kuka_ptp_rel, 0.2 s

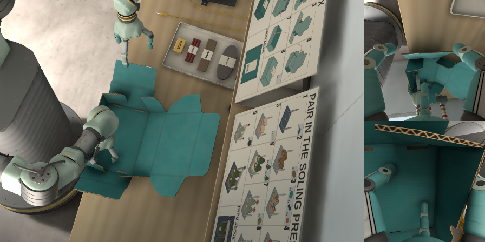R joints 89 8 -113 91 -110 86 81, 435 -9 22, -12 -8 -99, -90 42 8, 104, tips 0 -64 147, 50 29 147, -50 29 146. L joints 119 65 -124 117 -101 77 61, 433 307 171, 11 -21 -97, 82 58 -3, 111, tips 0 64 146, 55 -32 146, -55 -31 146. Torso joints 339. Base. Camera 804 -391 1593, -8 34 -94, 94 33 4

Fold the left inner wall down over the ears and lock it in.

R: PTP_REL {A1 0.03, A2 0.06, A3 0.03, A4 0.12, A5 -0.03, A6 0.01, A7 0.06}
R: GRIP(85.4)
R: SET_thumb({thumb_x 0.0, thumb_y 10.1, thumb_z 0.3})
R: SET_index({index_x -3.2, index_y -1.9, index_z -0.1})
R: SET_middle({middle_x 4.8, middle_y -3.3, middle_z -1.0})
L: PTP_REL {A1 -6.28, A2 3.90, A3 2.23, A4 -4.20, A5 1.79, A6 -2.87, A7 -7.11}
L: GRIP(110.9)
